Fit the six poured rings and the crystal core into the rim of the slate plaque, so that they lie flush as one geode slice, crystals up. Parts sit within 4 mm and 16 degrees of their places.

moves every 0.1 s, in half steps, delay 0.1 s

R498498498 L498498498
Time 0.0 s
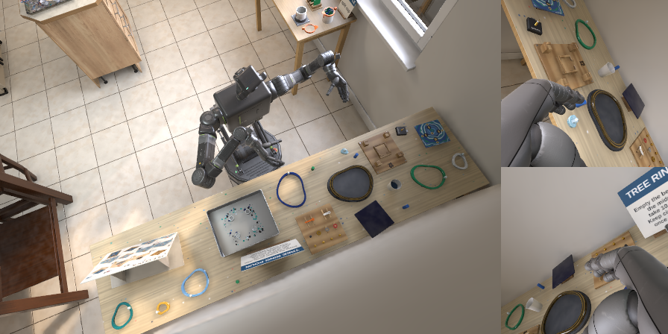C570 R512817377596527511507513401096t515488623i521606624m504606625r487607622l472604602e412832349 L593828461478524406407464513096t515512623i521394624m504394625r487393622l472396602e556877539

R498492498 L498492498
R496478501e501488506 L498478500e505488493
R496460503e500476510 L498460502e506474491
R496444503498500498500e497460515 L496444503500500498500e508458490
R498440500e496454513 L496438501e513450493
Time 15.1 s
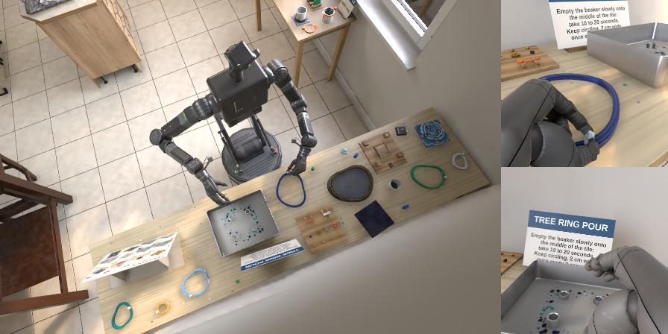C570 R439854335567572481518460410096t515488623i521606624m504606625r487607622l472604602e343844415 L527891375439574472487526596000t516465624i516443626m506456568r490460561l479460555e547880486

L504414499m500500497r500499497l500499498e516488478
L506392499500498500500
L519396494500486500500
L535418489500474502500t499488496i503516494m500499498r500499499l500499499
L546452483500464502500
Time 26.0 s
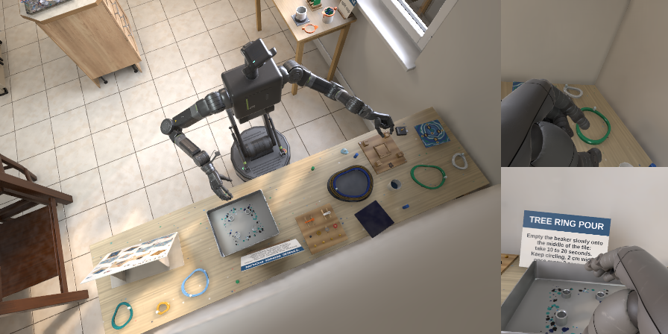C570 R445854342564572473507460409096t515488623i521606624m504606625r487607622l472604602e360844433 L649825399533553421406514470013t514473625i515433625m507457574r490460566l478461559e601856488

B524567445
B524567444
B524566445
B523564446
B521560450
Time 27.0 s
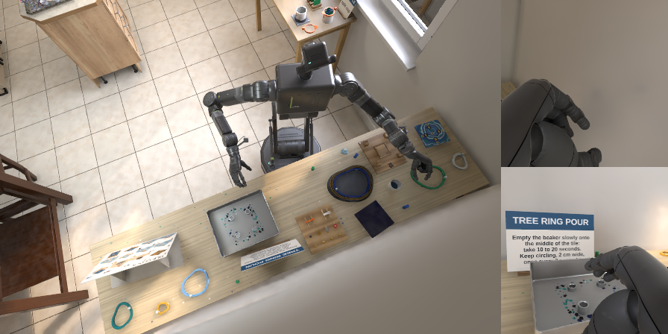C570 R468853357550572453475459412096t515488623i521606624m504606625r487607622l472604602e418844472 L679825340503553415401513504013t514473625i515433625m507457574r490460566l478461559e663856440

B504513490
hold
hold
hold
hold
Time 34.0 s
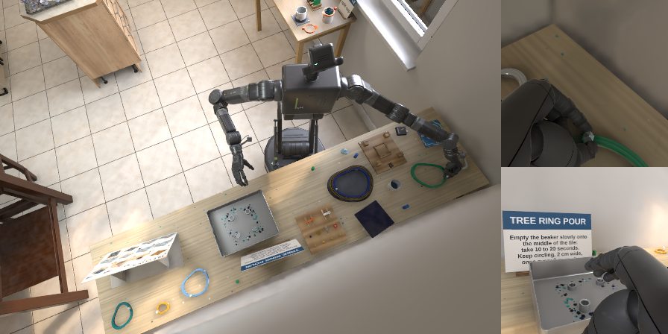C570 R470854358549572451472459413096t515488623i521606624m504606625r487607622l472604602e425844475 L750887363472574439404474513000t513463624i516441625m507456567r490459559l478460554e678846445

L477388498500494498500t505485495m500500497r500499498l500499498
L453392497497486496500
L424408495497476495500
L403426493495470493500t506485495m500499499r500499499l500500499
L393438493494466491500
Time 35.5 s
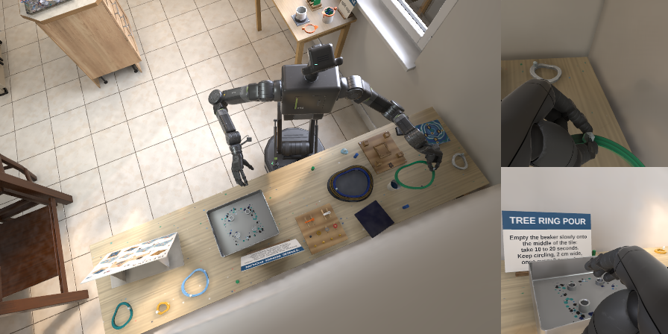C570 R470854358549572451472460413096t515488623i521606624m504606625r487607622l472604602e425844475 L707845361517569429407488466000t514464624i516442625m507455563r490457556l478459551e674853451

hold
Lt506485495i501512496
L499500496
hold
L499500496
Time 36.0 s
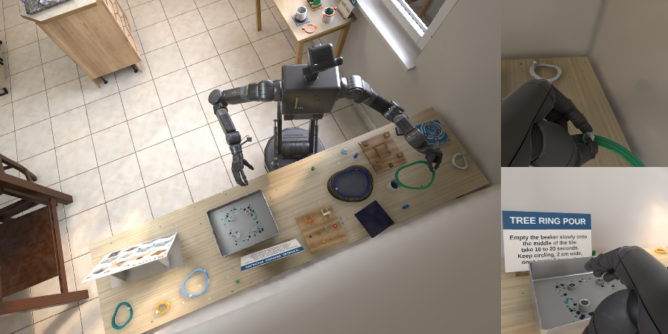C570 R470854358549572451472460413096t515488623i521606624m504606625r487607622l472604602e425844475 L707845360517569429407487466000t514464624i516442625m507455563r490457556l478459551e674854451

hold
hold
B500497500
B499489500
B498477500
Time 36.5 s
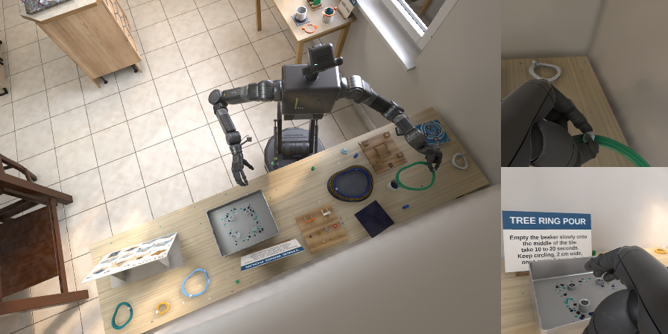C570 R470854358549572451472459413096t515488623i521606624m504606625r487607622l472604602e424844475 L707845360517569429407487466000t515464624i516441625m507455563r490457556l478459551e674854450

B497465500
B497454500
B496445500
B496439500
B496435500
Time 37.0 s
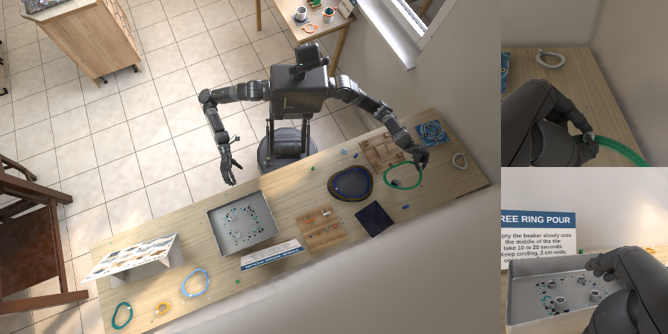C570 R451854360549572451472459413096t515488623i521606624m504606625r487607622l472604602e406844477 L688845361517569429407487466000t515464624i516441625m507455563r490457556l478459551e656853452

B496434501
B495436501
B495441500
B496447500
B497455500
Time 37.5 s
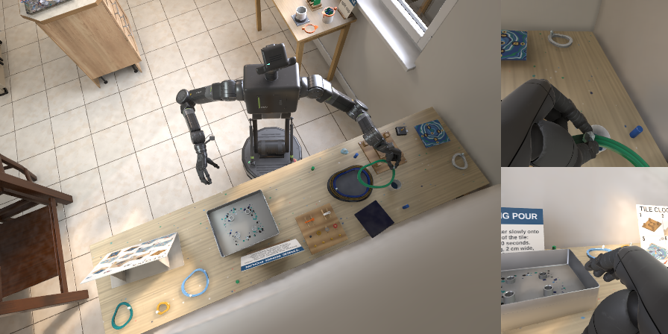C570 R418854362549572451472460413096t515488623i521606624m504606625r487607622l472604602e373844479 L655845364517569429407488466000t515464624i516441625m507455563r490457556l478459551e623854454

L504502497 B498466500
B499478500
B499490500
hold
hold
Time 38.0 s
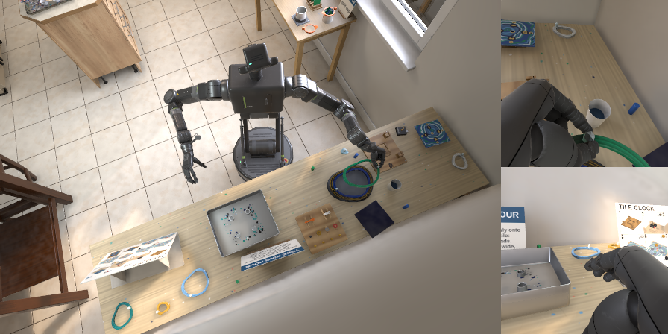C570 R402854363549572451472460413096t515488623i521606624m504606625r487607622l472604602e357844479 L639845365517569429407488466000t515464624i516441625m507455563r490457556l478459551e607854456

hold
hold
hold
hold
hold
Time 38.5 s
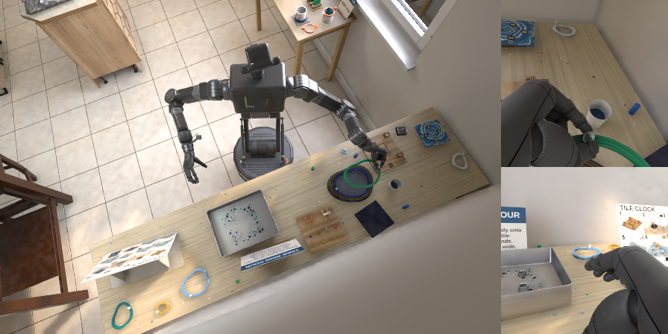C570 R403854363549572451472459413096t515488623i521606624m504606625r487607622l472604602e358844480 L640845365517569429407487466000t515464624i516441625m507455563r490457556l478459551e607854456

hold
L502522500500496500500
L500546500502494500500
L500580500505492503500
L502598500507492505500e478530514
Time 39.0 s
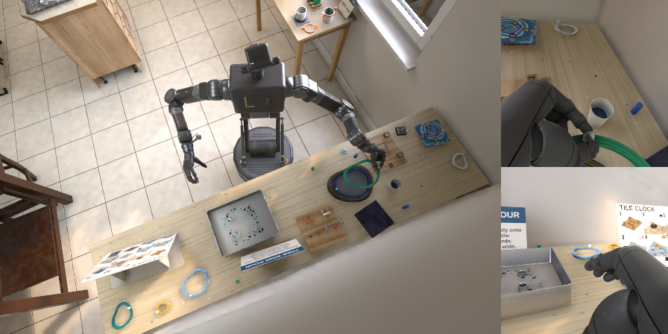C570 R403854363549572451472460413096t515488623i521606624m504606625r487607622l472604602e358844480 L640849365518569430407488464000t515464624i516441625m507455563r490457556l478459551e606855456

L502604498507494507500e479528516
L502592498507496507500e482522514
L500566498
L498542500
L498520500
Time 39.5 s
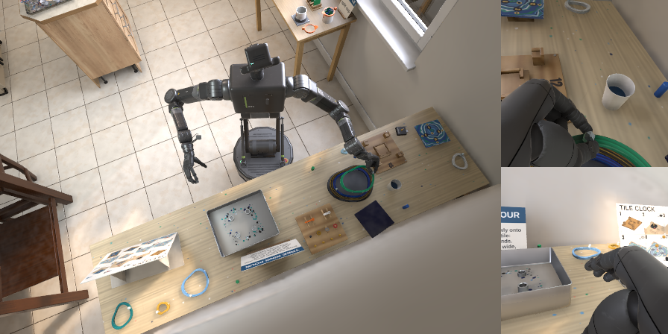C570 R403854363549572451472460413096t515488623i521606624m504606625r487607622l472604602e358844480 L640871365518573434410486459000t515464624i516441625m507455563r490457556l478459551e601862459

hold
hold
hold
hold
hold
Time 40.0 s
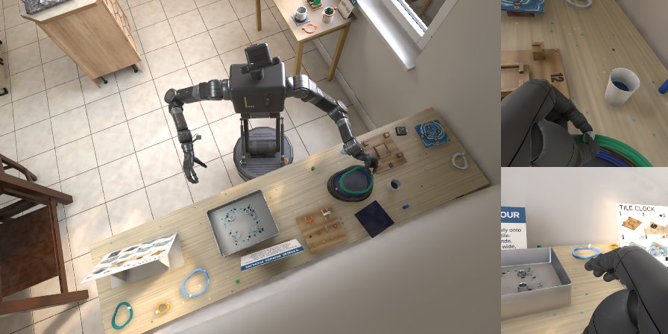C570 R403854363549572451472459413096t515488623i521606624m504606625r487607622l472604602e358844480 L640874366518573434410486459000t515464624i516441625m507455563r490457556l478459551e600863460

hold
hold
L500508498504504499500
L502518498506508499500
L500524498
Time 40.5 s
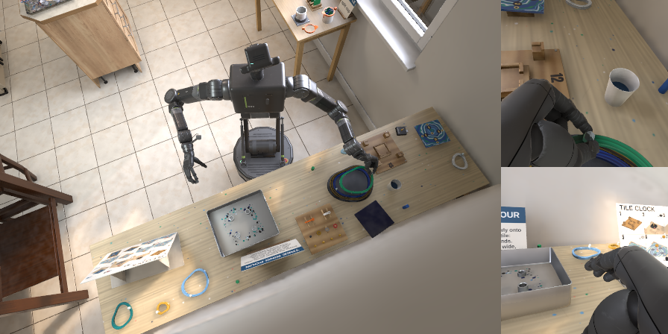C570 R403854363549572451472460413096t515488623i521606624m504606625r487607622l472604602e358844480 L640874366518574435409486460000t516464624i516441625m507455563r490457556l478459551e600863460

L500522498
L498522498
L498522498
L496520499
L493520497
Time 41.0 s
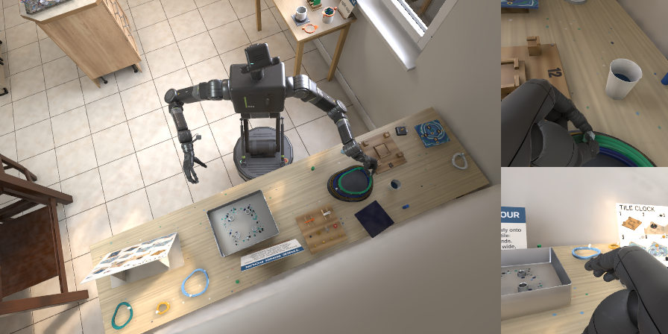C570 R403854363549572451472460413096t515488623i521606624m504606625r487607622l472604602e358844480 L640880365516575436408487462000t516464624i516441625m507455563r490457556l478459551e599864461

L491518496
L491518494502500500500e498502500
L491518496
L495520495
L497520496502500500500
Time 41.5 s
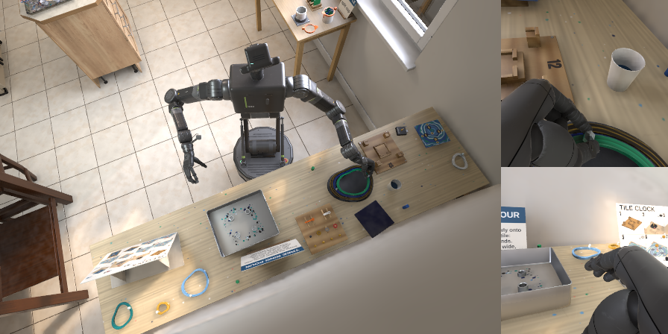C570 R403854363549572451472460413096t515488623i521606624m504606625r487607622l472604602e358844480 L638884365516575436408488462000t516463624i516441625m507455563r490457556l478459551e598865462

L498520498504500499500
hold
L500506498
Lt502487495i502513495
hold
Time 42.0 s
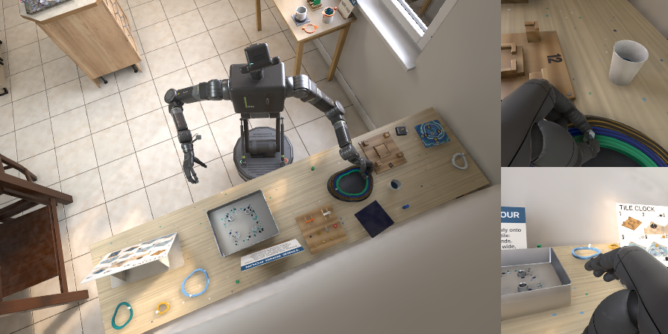C570 R402854363549572451472459413096t515488623i521606624m504606625r487607622l472604602e358844480 L638888365517576437408489462000t517463624i516441625m507455563r490457556l478459551e597866461

hold
Lt501493498i501507498
Lt500499500i500500501
Lt500501500i500499500
Lt501501500i500498500
Lt501502500i500497500
Lt500502500i499496500
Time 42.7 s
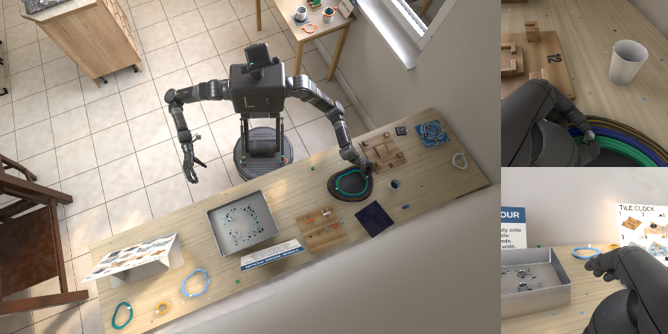C570 R402854363549572451472459413096t515488623i521606624m504606625r487607622l472604602e358844480 L638888365517576438408489462003t516465624i516440625m507455563r490457556l478459551e597866461

Lt500508500i499491500m500501504r500500503l501501503
Lt499507500i499490500r500501504
Li499490500m499501508r500502507l501502506
Lt499502500i499491501
Lm499500506r500499504l500500503
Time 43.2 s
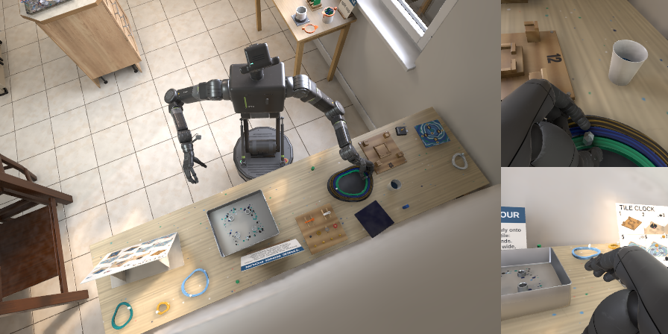C570 R402854363549572451472460413096t515488623i521606624m504606625r487607622l472604602e358844480 L638888365517576437408489462013t516473624i516433625m506457569r490459561l479460556e597866461

L502500500m500500503r500500502l500500502
Li499498501m500500502r500500502l500500502
Lm500500502r500501502
L502488502502500498500
L499470506i499498500r500501501
L497438507500502498500i499500500e519482502
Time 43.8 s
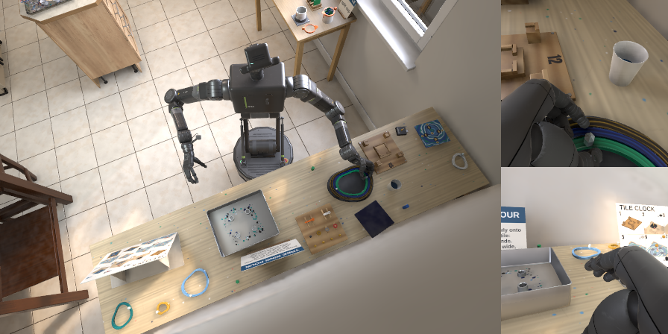C570 R402854363549572451472460413096t515488623i521606624m504606625r487607622l472604602e358844480 L638887365517576438408490462015t515473625i515429626m506457574r490459566l478461559e597866461

L495410503498506498500i500503500e527474501
L494390491493514495500i501504500e532466496
L493386473490520490500e529466490
L494388458487526486500e528464486
L494392448485530485500e527464482
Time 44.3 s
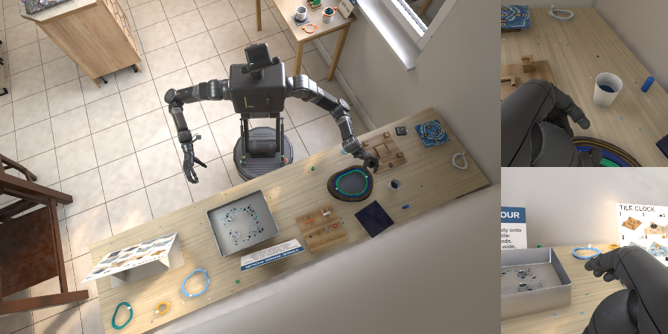C570 R403854363549572451472459413096t515488623i521606624m504606625r487607622l472604602e358844480 L636862362514572432404494474013t515473625i516433626m506457574r490460566l478461559e604858460

L495392446483532485500e527464482
L495394446483532485500e525462481
L495394446485532485500e524460479
L495394446484532483500e524458477
L494406450485530485500e520462480
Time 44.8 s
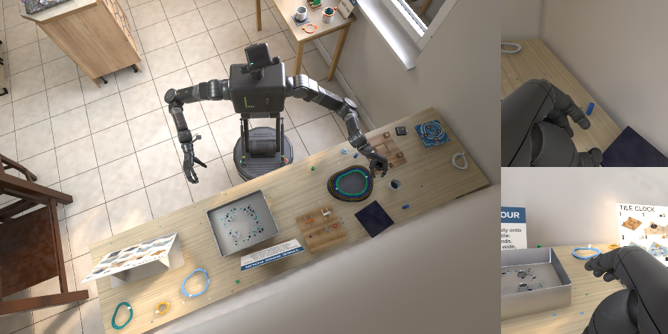C570 R403854363549572451472459413096t515488623i521606624m504606625r487607622l472604602e358844480 L635839350504562422400503497013t515473625i516433626m506457574r490460566l478461559e609851456

L496422460487524488500e515468485
L497450474491514494500e510478490
L498476488495506497500e505490495
hold
L500498498
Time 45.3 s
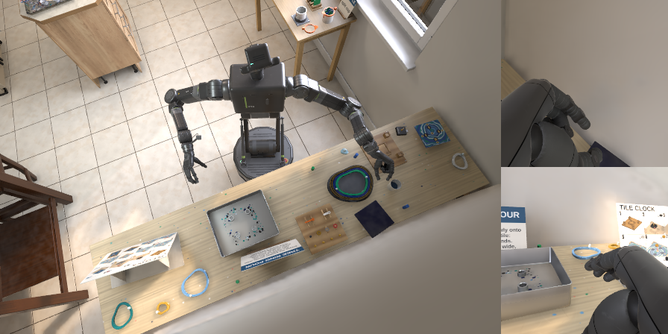C570 R403854363549572451472460413096t515488623i521606624m504606625r487607622l472604602e358844480 L634825343497556417401511511013t515473625i516433626m506457574r490460566l478461559e613844452

hold
B500499499
B503493491
B508481477
B514467460
B518455446
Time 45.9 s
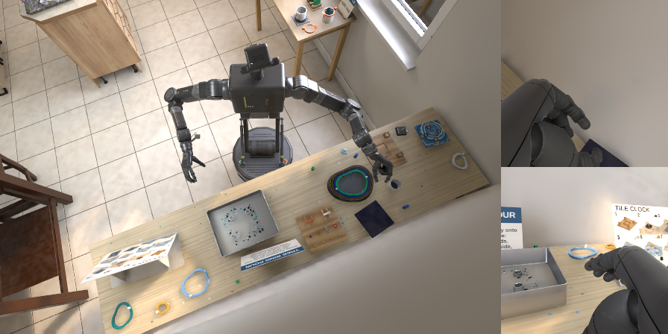C570 R398853365547572449470459414096t515488623i521606624m504606625r487607622l472604602e355844482 L630825339495556417401510513013t515473625i516433626m506457574r490460566l478461559e609844448

B521446436
B522441429
B522440429
B521444433
B519451441
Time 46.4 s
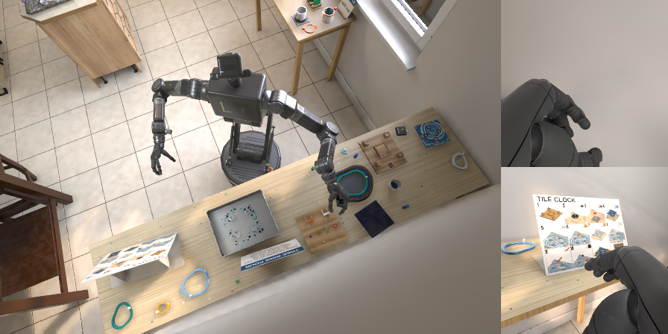C570 R348854377535572441451460422096t515488623i521606624m504606625r487607622l472604602e334844502 L567825300477556420407511535013t515473625i516433626m506457574r490460566l478461559e574844412

B515462452
B510475468
B506488484
B507496490
B517498482
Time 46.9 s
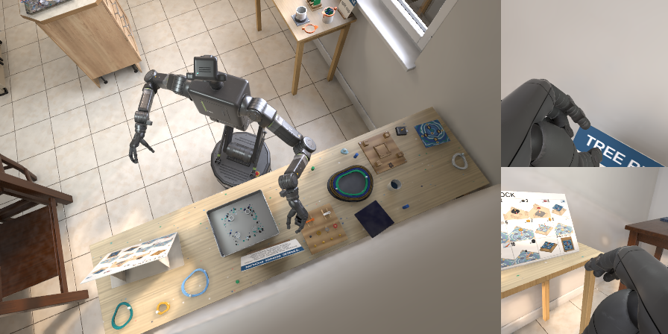C570 R317854392526572436440460430096t515488623i521606624m504606625r487607622l472604602e322845517 L523824284466556425413511548013t515473625i516433626m506457574r490460566l478461559e546844392

B532495467
B546490453
B556487442
B561485436
B564484432
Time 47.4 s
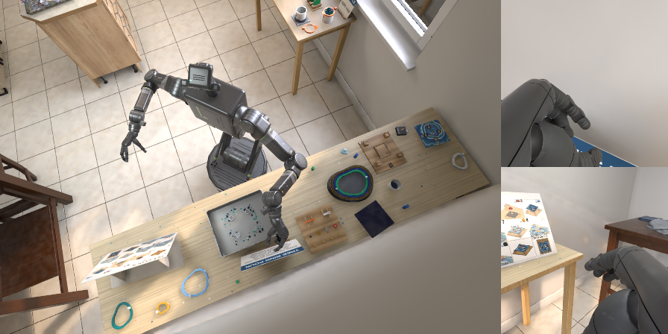C570 R301854393518572433432459438096t515488623i521606624m504606625r487607622l472604602e320844516 L492825260456556430420511559013t515473625i516433626m506457574r490460566l478461559e527844365

B562485435
B557487440
B548489448
B538491459
B525495473
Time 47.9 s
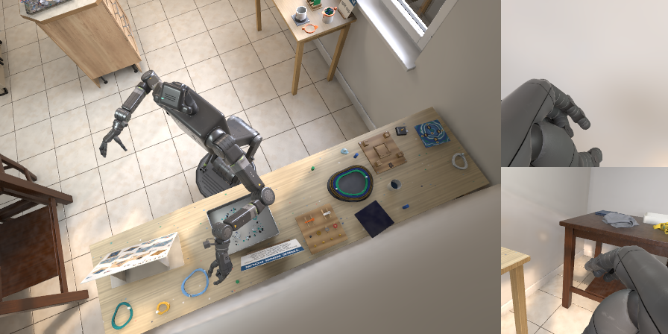C570 R270854400503572431420460455096t515488623i521606624m504606625r487607622l472604602e317844517 L426825228442556441435511575013t515473625i516433626m506457574r490460566l478461559e485844323

hold
hold
hold
hold
hold
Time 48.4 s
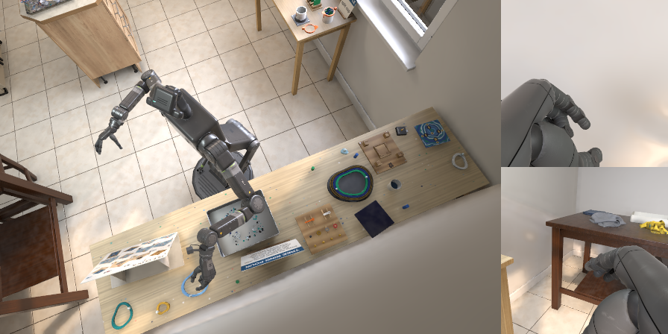C570 R265853403499572431419459459096t515488623i521606624m504606625r487607622l472604602e316844517 L413825224439556444438511578013t515473625i516433626m506457574r490460566l478461559e476844316

hold
hold
hold
hold
L493518493504506499500
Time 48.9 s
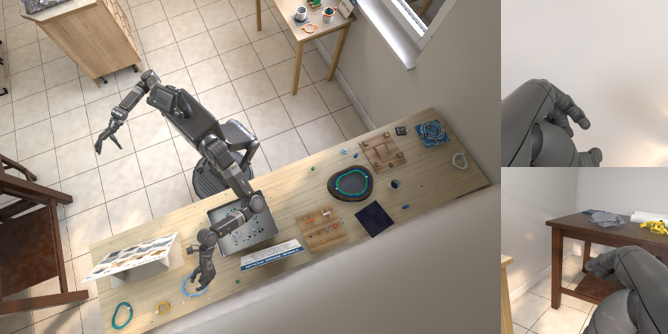C570 R264854403499572431418460459096t515488623i521606624m504606625r487607622l472604602e316844517 L412825224439556444438511578013t515473625i516433626m506457574r490460566l478461559e475844316

L482542483509512496500
L472572471517520495500
L464590464521526492500
L460602461525530491500
L460606461525532491500
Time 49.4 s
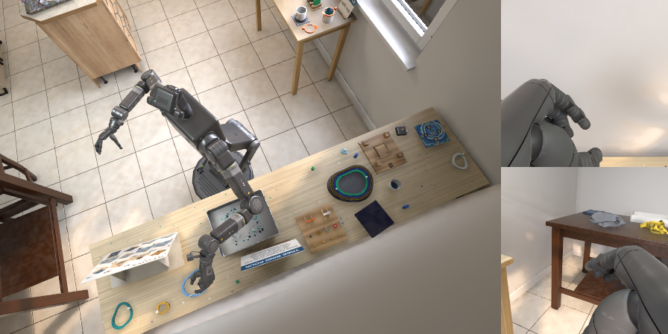C570 R264854403499572431418459459096t515488623i521606624m504606625r487607622l472604602e316844517 L408837220435562457448505585013t515473625i516433626m506457574r490460566l478461559e474844315

L460606461525532493500
L460606461525532493500
L458606461523530491500
L460606463521528492500
L468600474517522495500
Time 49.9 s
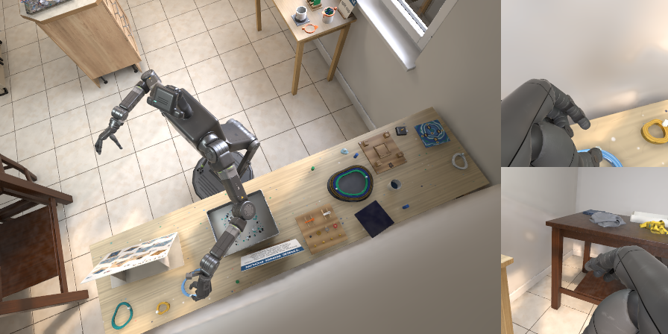C570 R264854403499572431418460459096t515488623i521606624m504606625r487607622l472604602e316844517 L399863212432573488471489595013t515473625i516433626m506457574r490460566l478461559e462844308

L478590482511514496500
L488566492505508497500
L493542497
L500518500
hold
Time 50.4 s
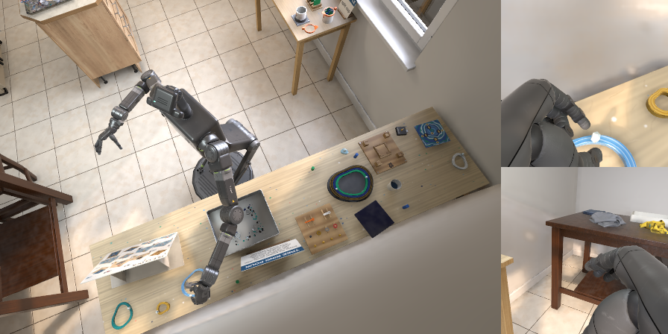C570 R264854403499572431418460459096t515488623i521606624m504606625r487607622l472604602e316844517 L394882208434575503482481597013t515473625i516433626m506457574r490460566l478461559e448845305

L500500500
hold
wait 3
L500498502
hold
hold
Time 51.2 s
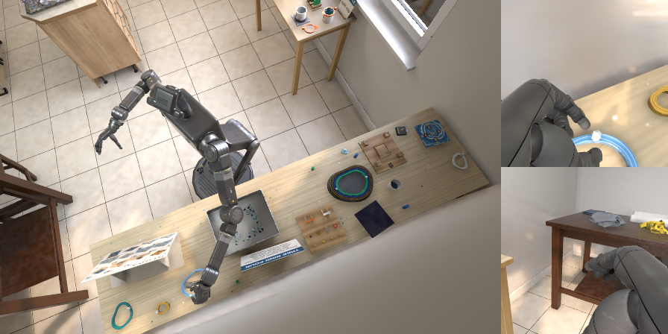C570 R264854403499572431418460459096t515488623i521606624m504606625r487607622l472604602e316844517 L394883208434575502482481597013t515473625i516433626m506457574r490460566l478461559e448845305

hold
L492514491
L485530485502500500500
L478538484
L479534488
L482528493
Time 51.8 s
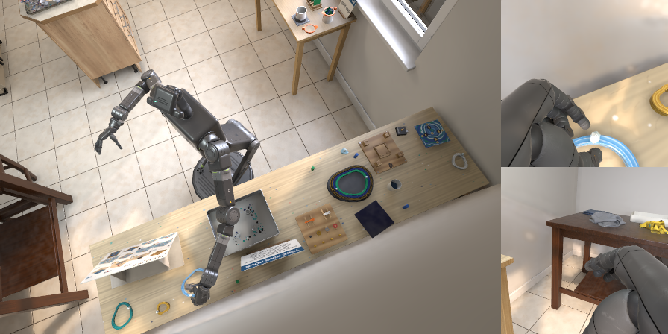C570 R264854403499572431418460459096t515488623i521606624m504606625r487607622l472604602e316844517 L392887206434575503482480596013t515473625i516433626m506457574r490460566l478461559e442845304

L487522498
L494510499
hold
hold
hold
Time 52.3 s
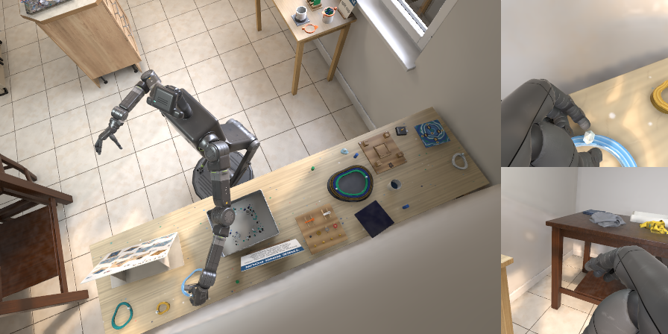C570 R264854403499572431418460459096t515488623i521606624m504606625r487607622l472604602e316844517 L390892205434575503482480596013t515473625i516433626m506457574r490460566l478461559e437844303

Lt500495500i500506500
hold
Lt500495500i500506500
Lt499495500i500506500
Lt499495500i500506500
Lt500495500i501507500
